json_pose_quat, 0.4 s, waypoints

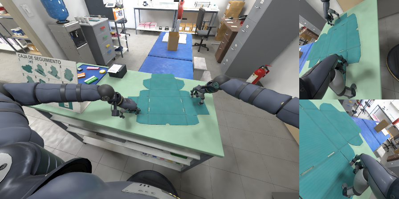R 646 -145 15, -13 -7 -99, 86 49 -15, 42, tips 15 8 117, 15 86 119, 6 44 74, -10 41 66, -22 39 59. L 410 227 14, -9 12 -99, -64 75 15, 42, tips 15 -8 117, 15 -85 118, 6 -44 74, -10 -40 67, -22 -39 60. Base. Head 16 49. Camera 125 22 534, 64 19 -75, 28 -96 0
{"right": {"position": [0.646, -0.145, 0.015], "rotation": [0.036, -0.499, -0.864, 0.064], "gripper": 0.042, "thumb": [0.015, 0.008, 0.117], "index": [0.015, 0.086, 0.119], "middle": [0.006, 0.044, 0.074], "ring": [-0.010, 0.041, 0.066], "little": [-0.022, 0.039, 0.059]}, "left": {"position": [0.410, 0.227, 0.014], "rotation": [0.024, 0.343, -0.936, -0.073], "gripper": 0.042, "thumb": [0.015, -0.008, 0.117], "index": [0.015, -0.085, 0.118], "middle": [0.006, -0.044, 0.074], "ring": [-0.010, -0.040, 0.067], "little": [-0.022, -0.039, 0.060]}, "base": [0.000, 0.000, 0.000], "head": [0.287, 0.847]}

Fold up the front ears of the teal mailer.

{"right": {"position": [0.590, -0.182, 0.013], "rotation": [0.038, -0.460, -0.885, 0.065], "gripper": 0.041, "thumb": [0.014, 0.008, 0.118], "index": [0.016, 0.083, 0.119], "ring": [-0.010, 0.040, 0.066], "little": [-0.021, 0.039, 0.060]}, "left": {"position": [0.410, 0.228, 0.014], "rotation": [0.024, 0.343, -0.936, -0.074], "gripper": 0.043, "thumb": [0.014, -0.008, 0.118], "index": [0.015, -0.087, 0.118], "middle": [0.006, -0.043, 0.075], "little": [-0.021, -0.039, 0.060]}}
